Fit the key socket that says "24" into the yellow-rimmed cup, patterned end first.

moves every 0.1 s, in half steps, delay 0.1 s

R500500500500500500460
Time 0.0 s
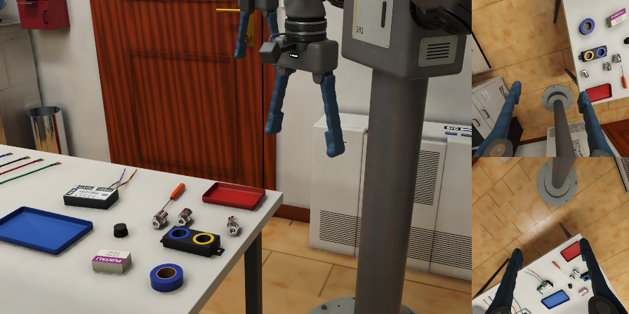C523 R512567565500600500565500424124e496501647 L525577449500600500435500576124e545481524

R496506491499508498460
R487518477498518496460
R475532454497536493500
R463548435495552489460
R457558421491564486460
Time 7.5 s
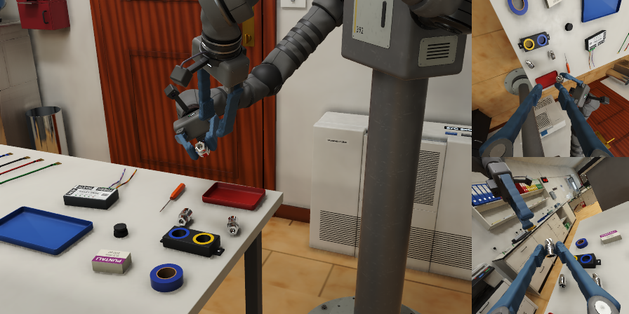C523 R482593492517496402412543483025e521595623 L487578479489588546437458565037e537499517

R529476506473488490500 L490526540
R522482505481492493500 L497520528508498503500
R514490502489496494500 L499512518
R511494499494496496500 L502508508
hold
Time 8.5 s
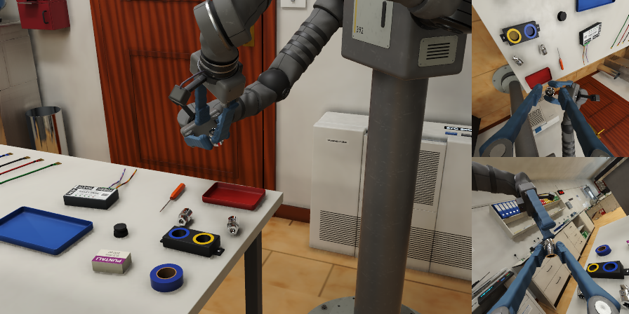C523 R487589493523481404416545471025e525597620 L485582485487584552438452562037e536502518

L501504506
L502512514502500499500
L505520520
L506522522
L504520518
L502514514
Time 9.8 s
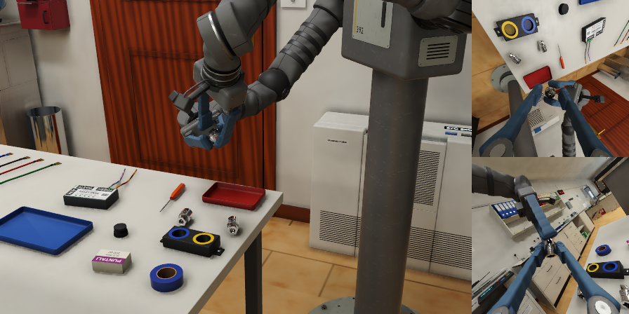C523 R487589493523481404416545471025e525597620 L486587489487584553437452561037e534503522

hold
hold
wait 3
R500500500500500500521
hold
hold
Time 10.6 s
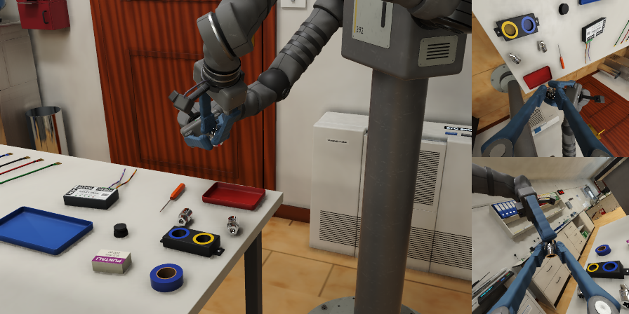C523 R487589493523481404416546471025e525597620 L486587489487584553437452561018e534503522

hold
R500500500
hold
R499502507 L499498498498502501500
R498504519 L500498496496504502500
R496508535 L497500488489508505500
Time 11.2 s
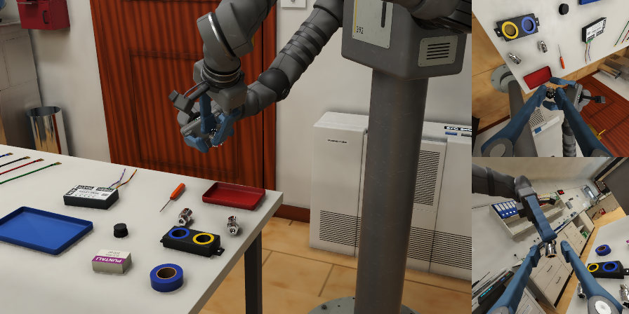C523 R487590494522481404416546471046e525597621 L486587489487584552438452562018e534503522

R498510552 L494504478483514510500
R498506563 L493514466472524515500
R503500569 L489530452462532522500e497502521
R509492562 L487548440454538525500
R514488553 L485562434454538528500
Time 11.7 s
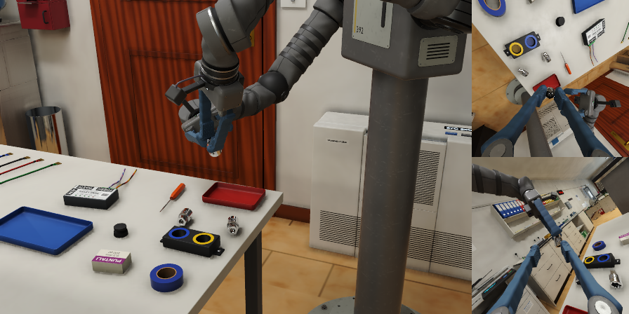C523 R487590506522481404416546472046e526603633 L484591481485592536456461581018e534504526

R513486538 L484574432451538527500
R509488524 L485582434451538527500
R506492513 L485588439451540527500e489536523
R503496507 L485590443452540529500
L489586452458534524500
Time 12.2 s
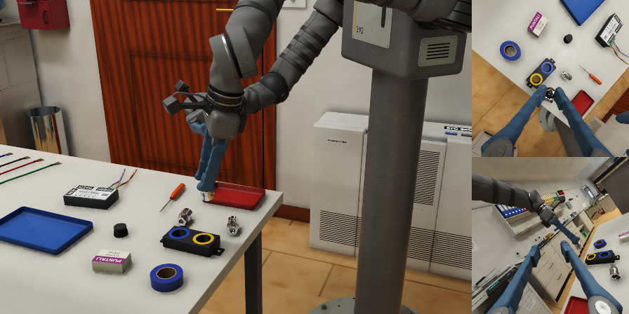C523 R489588512522481404416546471046e526604639 L481609468473596510489487598018e531511530

L493576466470522516500
L497558479482510508500
L498540490
L500522496
L500512500
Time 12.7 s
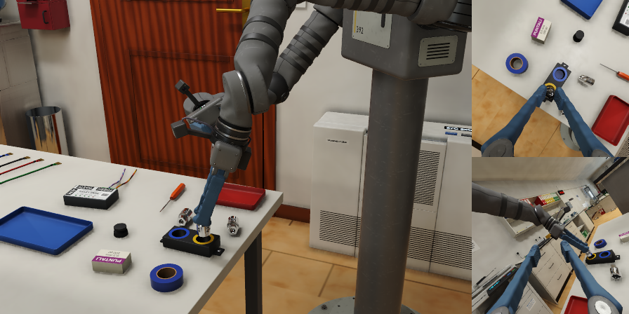C523 R489588512523481404416546471046e527605639 L480621463466594499499500600018e530518530

hold
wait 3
L500500500
L500502500
L500506500
L500510500
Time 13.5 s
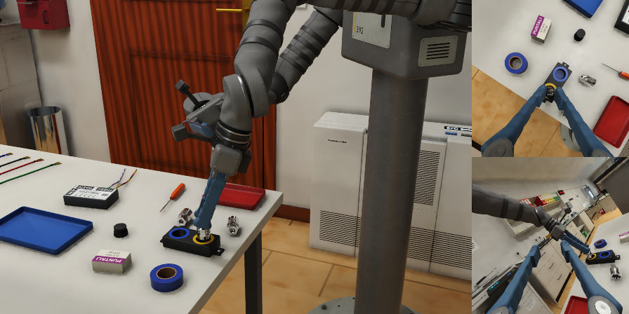C523 R489588512523481404416546471046e527604639 L480622463466594499499500600018e530519530

L500512500
L500514500
L500514500
L500514500
L500512500
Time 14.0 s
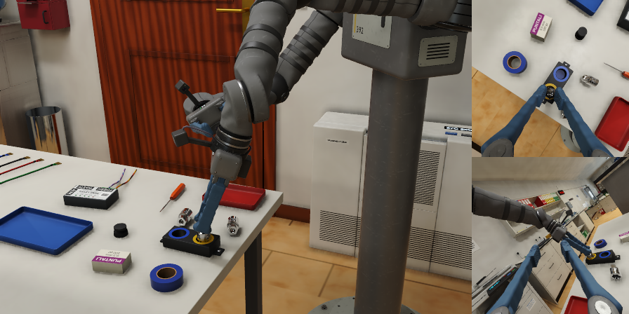C523 R489588512523481404416546471046e527604639 L480624463466594499499500600018e529520530

L500512500
L500514500
L500512500e500502491
L500508500
hold
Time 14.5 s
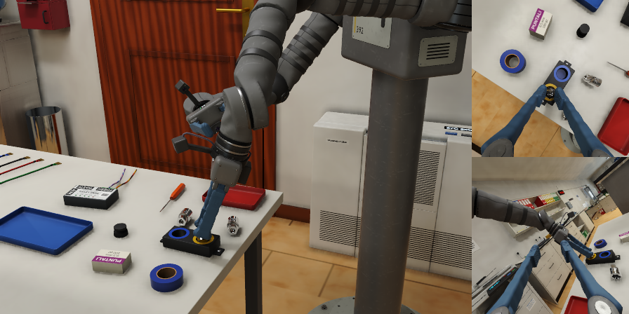C523 R489588512523481404416546471046e527604639 L480627463466594499499500600018e529521529

hold
hold
L500500500
hold
hold
hold
L500500500500500500522
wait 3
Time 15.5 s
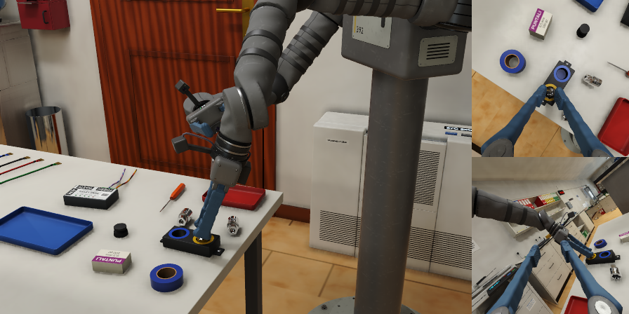C523 R489588512523481404416546471046e527604639 L480627463466594499499500600029e529521529

hold
hold
L500496500
L502484499
L504464500
L506436499
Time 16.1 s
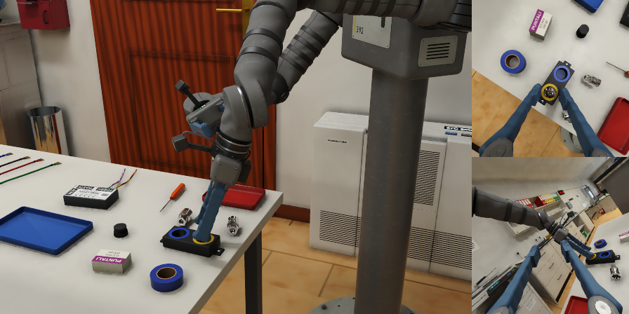C523 R489588512523481404416546471046e527604639 L480624463466594499499500600040e529520529

L509418500
L511414499
L512428501e510448508
L509448500e510460502
L506466499e506474499
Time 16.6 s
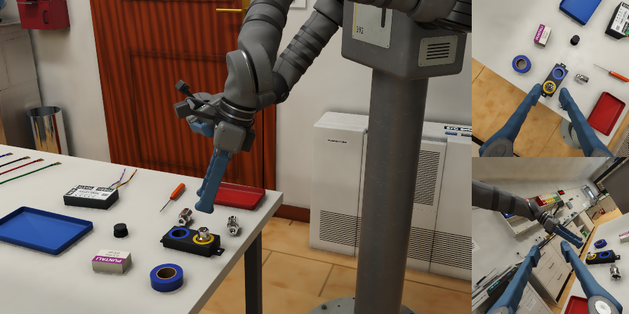C523 R489588512523481404416546471046e527604639 L482609463466594499499501600040e531509533

L504484500e502490499
Le502498499
hold
hold
hold
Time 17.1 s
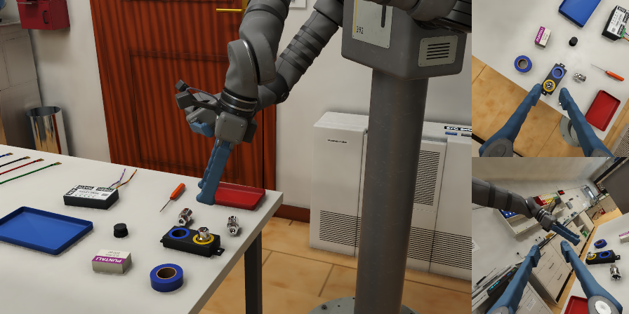C523 R489588512523481404416546471046e527604639 L483607463466594499499500600040e532508533

hold
hold
hold
hold
hold
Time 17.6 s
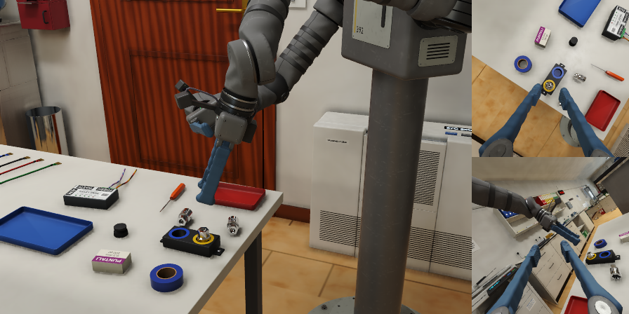C523 R489588512523481404416546471046e527604639 L483607463466594499499500600040e532508533

hold
hold
hold
hold
hold
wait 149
done
